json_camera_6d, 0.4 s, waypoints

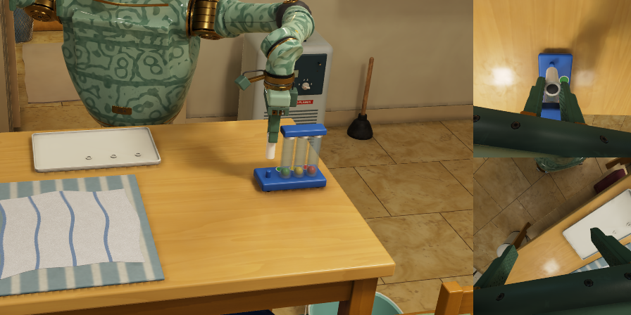R -499 -373 1961, -7 88 47, 99 13 -9, 110. L 82 -53 1805, -7 88 47, -5 -47 88, 22. Base. Camera 938, 7 -88 -47
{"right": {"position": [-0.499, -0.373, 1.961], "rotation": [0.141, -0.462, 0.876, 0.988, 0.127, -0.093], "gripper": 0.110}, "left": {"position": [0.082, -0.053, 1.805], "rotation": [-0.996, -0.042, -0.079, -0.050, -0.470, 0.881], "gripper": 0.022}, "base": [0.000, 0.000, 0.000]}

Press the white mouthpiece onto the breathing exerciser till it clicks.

{"right": {"position": [-0.499, -0.373, 1.961], "rotation": [0.141, -0.461, 0.876, 0.988, 0.127, -0.093], "gripper": 0.110}, "left": {"position": [0.080, -0.018, 1.824], "rotation": [-0.996, -0.043, -0.079, -0.050, -0.469, 0.882], "gripper": 0.000}, "base": [0.000, 0.000, 0.000]}
